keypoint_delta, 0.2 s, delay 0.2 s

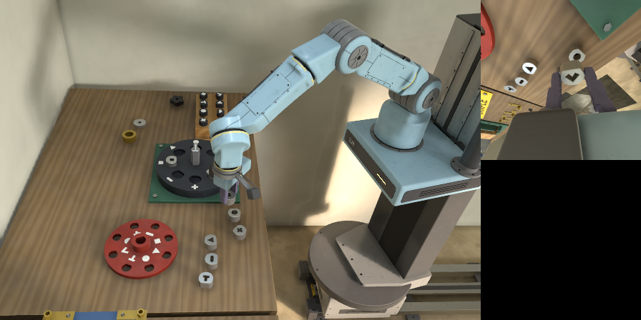R 17 784 765, 0 100 0, 56 0 83, 33. Camera 880, 5 65 76, 100 -7 0

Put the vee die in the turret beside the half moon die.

R486500624528501525474501477
